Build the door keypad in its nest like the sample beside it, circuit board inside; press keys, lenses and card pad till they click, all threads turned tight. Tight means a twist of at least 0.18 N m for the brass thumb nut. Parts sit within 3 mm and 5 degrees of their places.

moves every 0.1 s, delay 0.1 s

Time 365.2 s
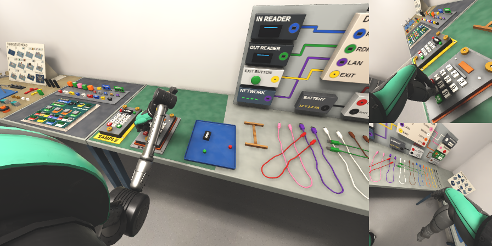C539 R619536232500600500579500561096t515488623i521606624m504606625r487607622l472604602e599540150 L458614373500600501593500462000t515460625i517448626m506456574r490460566l479461560e459604290

Lt501492497i502509497m500500498r500500498l500500498
Lt501488495i502513495m500500497r500500497
L500504500t502484494i503516493m500500497l500500497
Lt502485495i503515494m500500497r500500498
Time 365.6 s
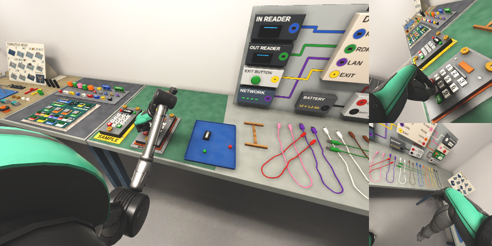C539 R619536232500600500579500561096t515488623i521606624m504606625r487607622l472604602e599540150 L458614373500600501593500462000t515459624i517449625m506456573r491460564l479461558e459604290

L500501500t501496498i501504498m500500499
L500498500t500517501i498483502m500500502r500500502l500500502
L499495500t500531501i494468501m500500504l500500502
L500490500t500530500i496468500
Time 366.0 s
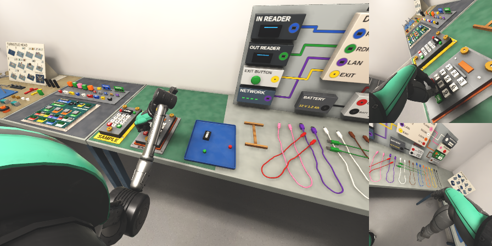C539 R619536232500600500579500561096t515488623i521606624m504606625r487607622l472604602e599540149 L458614373500600500593500462001t515465625i518443626m506456572r491460564l479461558e460603290

L505483500500504500500r499500502l500500501
L513478501500509500500e508497505
L529486501500520500500
L544498502501530500500
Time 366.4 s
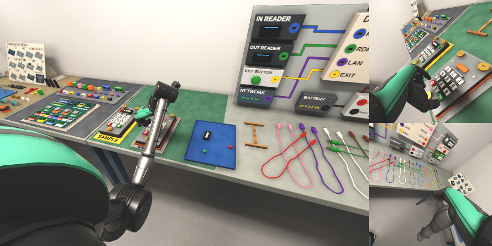C539 R619536232500600500579500561096t515488623i521606624m504606625r487607622l472604602e599540150 L462606373500600500589500454039t515490624i515416626m506456574r490460566l479461559e461602292

L551505502501536501500
L553505503501537500500
L553505503501538500500e485501503
L554505502501538500500e474497512
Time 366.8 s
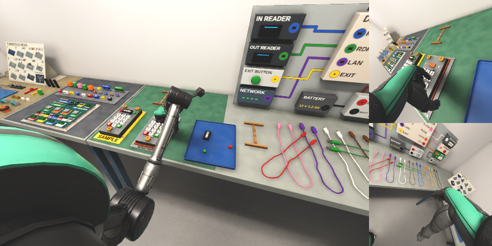C539 R619536232500600500579500561096t515488623i521606624m504606625r487607622l472604602e599540150 L484608375500600501554501416040t515491624i515416626m506456574r490460566l478461559e462604289

L552506502500538500500e480495513
L552506502500538499500
L552505502501537499500
L549505502501534499500
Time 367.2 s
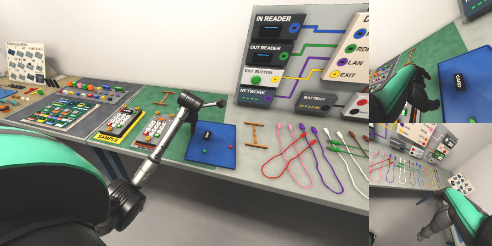C539 R619536232500600500579500561096t515488623i521606624m504606625r487607622l472604602e599540149 L506610376500600501502501400040t515491624i515416626m506456574r490460566l478461559e456602293

L539508502501527499500
L526511502501519499500
L514511502500511499500
L505509501
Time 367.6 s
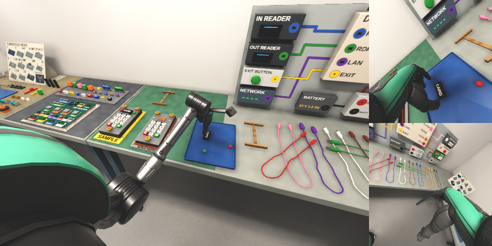C539 R619536232500600500579500561096t515488623i521606624m504606625r487607622l472604602e599540149 L520614376500600502467502406040t515491624i515416626m506456574r490460566l478461559e457600297

L500507500
L500504500
hold
L500500500
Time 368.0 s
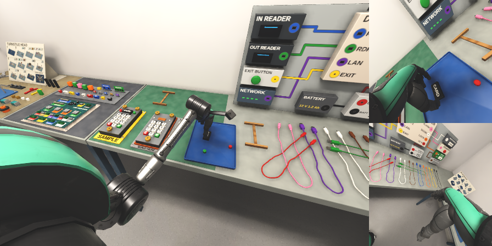C539 R619536232500600500579500561096t515488623i521606624m504606625r487607622l472604602e599540150 L521616377501600502465502406040t515491624i515416626m506456574r490460566l478461559e457600296

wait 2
L499507501500501500500
L499514501
L499516501
L499514500t500496501i500502500
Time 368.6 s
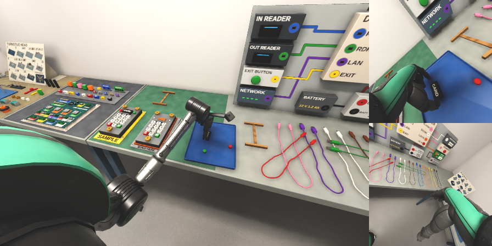C539 R619536232500600500579500561096t515488623i521606624m504606625r487607622l472604602e599540150 L521619377501600502464502407040t515491624i515416626m506456574r490460566l478461559e457601296

L500508500t500494501i500508500
L500503500t500494500i500511500
Lt500491500i500504500
Lt501496500i500502500
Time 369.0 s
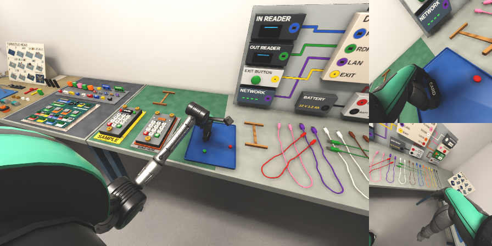C539 R619536232500600500579500561096t515488623i521606624m504606625r487607622l472604602e599540150 L521623377501600502464502407034t514488625i515422626m506456574r490460566l478461559e456601295

Li501505499m500500499r500499499
Lt501491499i501512498m500500497r500500497l500500498
Lt501487498i501515497l501500497
L500499500t501486498i501513498m500500497r500500497
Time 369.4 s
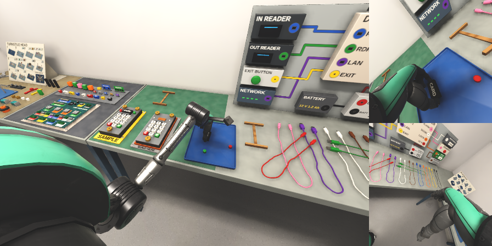C539 R619536232500600500579500561096t515488623i521606624m504606625r487607622l472604602e599540150 L521623377501600502464502407032t515488625i515425625m506456572r490460565l478461558e456601295

L500487500t501483498i501514498m500500497r500500497l501499498
L498472501501499500500m500500497r500500497l501499498
L490460504501492500500m500500497r500500497l500500498
L480459508500483500500t501485498i502515497m500500497r500500497l500500498
